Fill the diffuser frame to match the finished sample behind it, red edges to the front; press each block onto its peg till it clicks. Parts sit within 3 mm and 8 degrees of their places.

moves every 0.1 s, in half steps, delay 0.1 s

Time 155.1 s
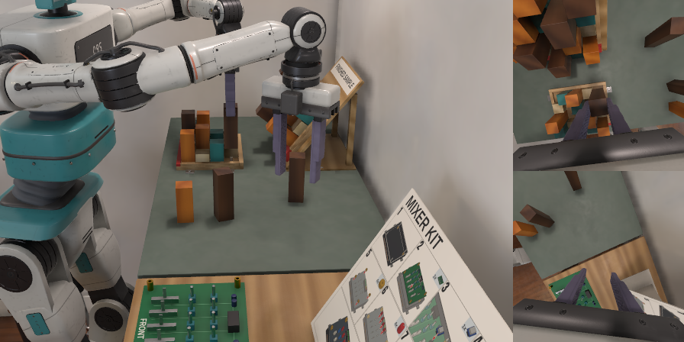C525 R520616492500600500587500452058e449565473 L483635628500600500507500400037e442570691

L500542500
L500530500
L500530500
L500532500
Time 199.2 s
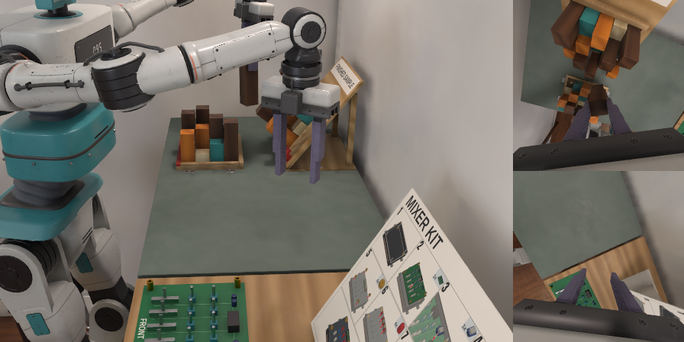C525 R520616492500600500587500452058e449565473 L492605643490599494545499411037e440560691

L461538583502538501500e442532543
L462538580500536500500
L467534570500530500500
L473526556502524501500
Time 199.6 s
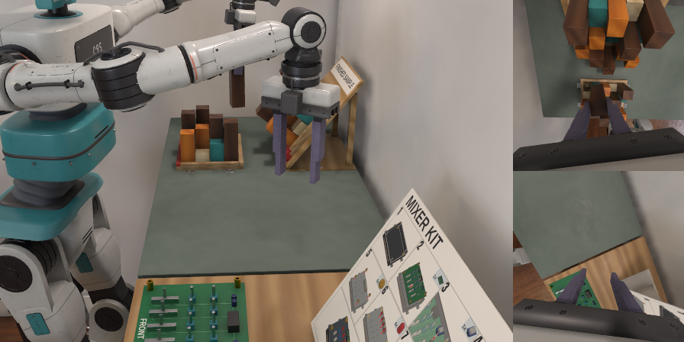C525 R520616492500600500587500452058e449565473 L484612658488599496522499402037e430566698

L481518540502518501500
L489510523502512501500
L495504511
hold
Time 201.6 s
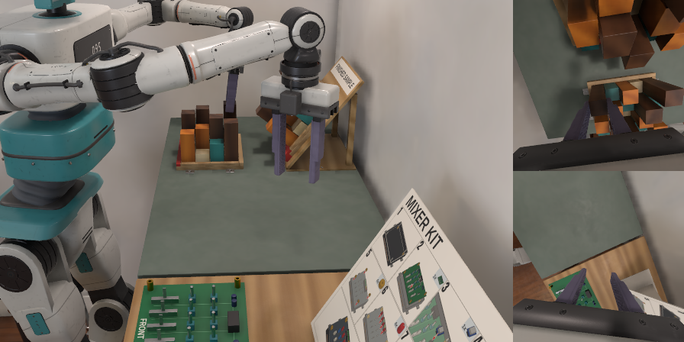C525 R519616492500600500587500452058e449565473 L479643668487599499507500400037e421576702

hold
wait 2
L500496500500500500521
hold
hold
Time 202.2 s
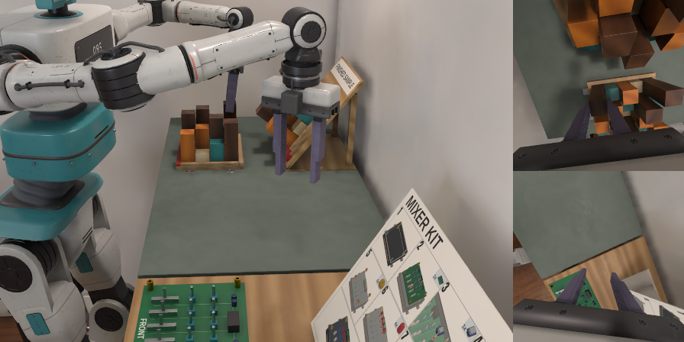C525 R520616492500600500587500452058e449565473 L479643668487599499507500400037e421576702

hold
hold
hold
L500498500
L497478501
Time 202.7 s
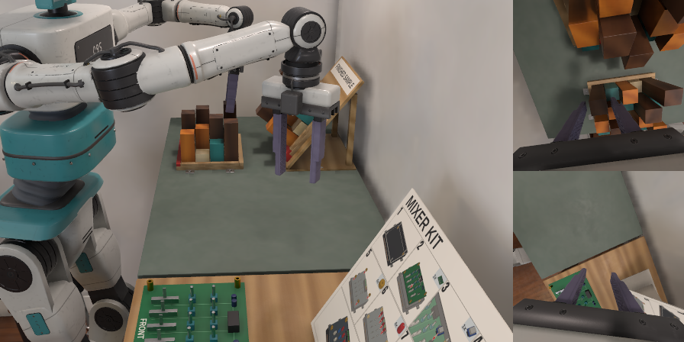C525 R520616492500600500587500452058e449565473 L479642668487599499507500400058e421576702

L495456502
L481438511501500498500
L465428523499500497500
L448428535500500496500
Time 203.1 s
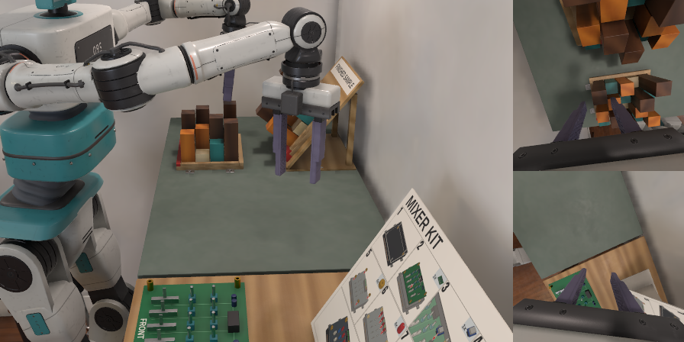C525 R520616492500600500587500452058e449565473 L477631670488599499507500400058e419575703

L438438542502500496500
L452460531501500498500
L473478516
L484488510500500500500
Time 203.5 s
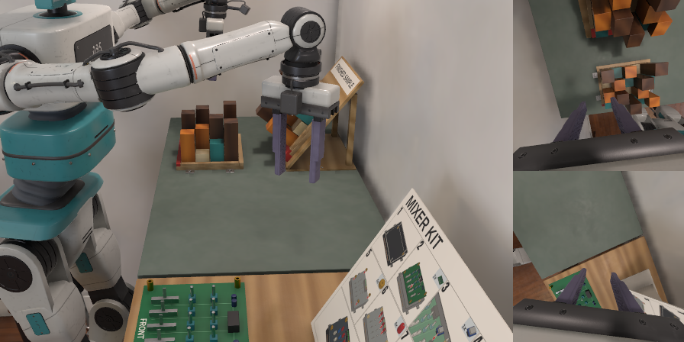C525 R520616492500600500587500452058e449565473 L466620676492600499507500400058e407578706

Re498500499 L486488511e484496501
Re498500499 L483488512e481488502
L484488510e482490500
Re498498499 L484486510501500498500e481490502
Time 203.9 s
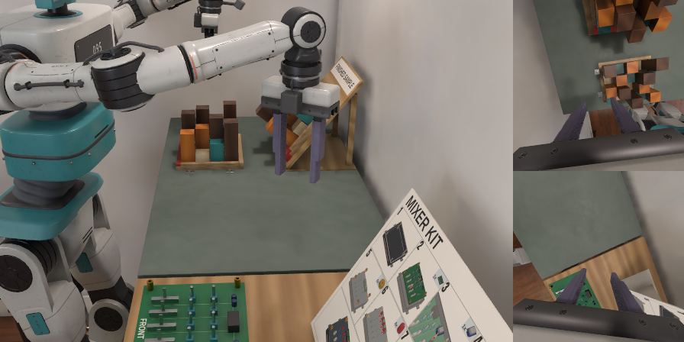C525 R520616492500600500587500452058e449565473 L462617679492600499507500400058e403577706

Re498498499 L481482513e475488501
L478482514e474486499
L487488509e482492500
L496496503500500500500
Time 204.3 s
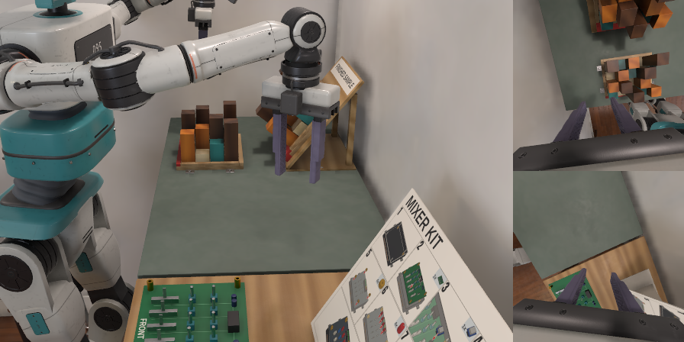C525 R520616492500600500587500451058e449564473 L458613681493600500507500400058e398575706

L500500500
hold
hold
hold
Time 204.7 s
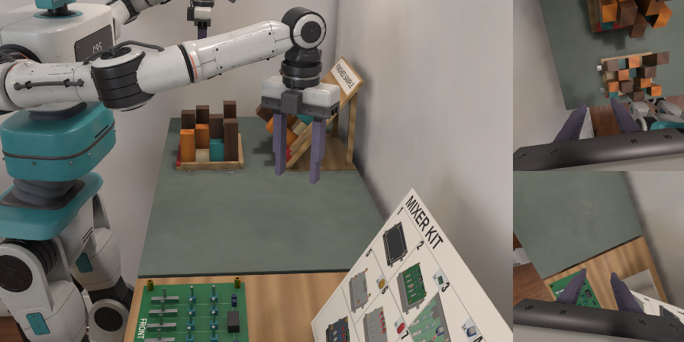C525 R520616492500600500587500452058e449565473 L458613681493600500507500400058e398575706

hold
hold
hold
hold
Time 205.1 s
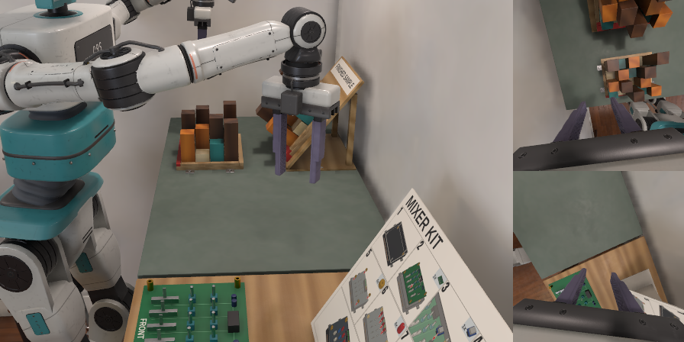C525 R520616492500600500587500452058e449565473 L458613681493600500507500400058e398575706

done
